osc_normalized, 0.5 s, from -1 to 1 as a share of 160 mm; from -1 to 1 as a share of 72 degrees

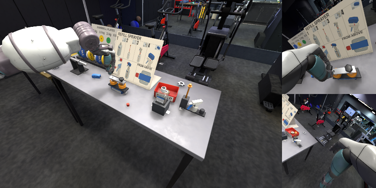R 479 -459 1271, 0 1 -100, 100 -1 0, 119, tips 21 -14 152, 30 130 154, 6 130 155. L 796 359 989, 0 0 -100, -100 -5 0, 9, tips 21 -38 153, 23 -81 155, 9 -55 79. Base. Head 15 42. Camera 226 22 1369, 72 19 -67, 26 -97 0

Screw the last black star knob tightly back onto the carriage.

[0.000, 0.000, 0.000, 0.000, 0.000, 0.000, -1.00, 0.000, 0.000, 0.000, 0.000, 0.000, 0.000, 0.000, 0.000, 0.000, 0.000, 0.001, -0.135, 0.000, 0.000, 0.000, 1.00, 0.000, 0.000, 0.000, 0.000, 0.000, 0.000, 0.000, 0.000, 0.000, 0.000, 0.000, 0.000, 0.000, 0.000]
